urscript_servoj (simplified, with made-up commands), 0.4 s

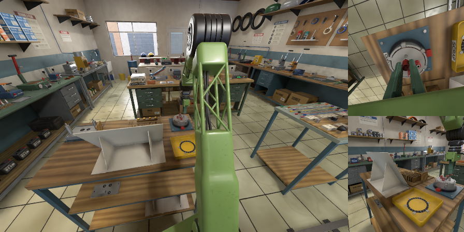R joints 18 30 103 0 47 84, 776 -236 118, 1 0 -100, -98 22 -1, 17. Torso joints 540. Base. Head -22 32. Camera 22 162 623, 78 -31 -54, -37 -93 0
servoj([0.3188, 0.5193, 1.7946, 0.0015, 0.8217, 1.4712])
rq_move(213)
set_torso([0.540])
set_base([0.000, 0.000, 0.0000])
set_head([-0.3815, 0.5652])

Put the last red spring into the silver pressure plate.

servoj([0.3174, 0.5444, 1.8178, 0.0017, 0.7738, 1.4720])
rq_move(230)
